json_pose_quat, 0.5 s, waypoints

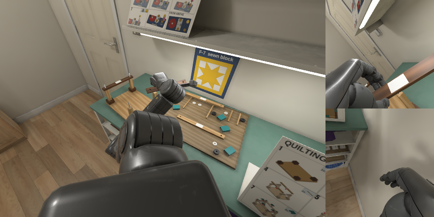R 277 -377 204, -25 5 -97, 95 -16 -26, 96, tips 15 -12 123, 21 106 124, 4 106 125, -13 107 122, -28 104 102. L 101 640 230, -6 53 -85, 15 -83 -53, 21, tips 15 -28 124, 23 -64 125, 6 -64 125, -10 -42 56, -22 -42 51. Base. Head 79 44. Camera 5 80 621, 14 71 -69, 98 -19 0
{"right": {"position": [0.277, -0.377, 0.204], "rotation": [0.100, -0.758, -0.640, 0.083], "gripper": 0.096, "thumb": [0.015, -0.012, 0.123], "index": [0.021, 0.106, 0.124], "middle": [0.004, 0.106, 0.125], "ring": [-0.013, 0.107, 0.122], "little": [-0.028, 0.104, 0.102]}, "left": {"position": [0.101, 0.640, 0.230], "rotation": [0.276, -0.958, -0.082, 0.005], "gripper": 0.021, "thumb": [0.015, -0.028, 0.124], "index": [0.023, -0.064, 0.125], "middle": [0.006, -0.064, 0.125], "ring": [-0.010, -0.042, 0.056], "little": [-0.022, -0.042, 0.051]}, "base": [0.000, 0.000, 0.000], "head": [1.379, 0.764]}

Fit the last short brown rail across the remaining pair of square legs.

{"right": {"rotation": [0.099, -0.758, -0.640, 0.083]}, "left": {"position": [-0.014, 0.658, 0.203], "rotation": [0.173, -0.944, -0.280, 0.028], "gripper": 0.006, "thumb": [0.017, -0.046, 0.120], "index": [0.022, -0.057, 0.123], "middle": [0.006, -0.057, 0.122], "little": [-0.022, -0.041, 0.051]}}
